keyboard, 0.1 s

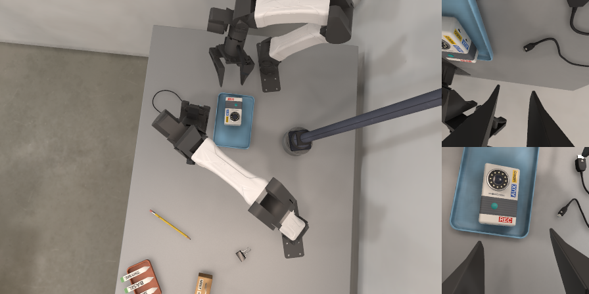R 54 885 337, -17 84 -52, -93 -31 -20, 75. L -63 893 214, 17 68 71, -97 -1 24, 35. Camera 1845, 2 99 13, 100 -2 0

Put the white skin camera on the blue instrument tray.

R> r2 w2 q1 j1
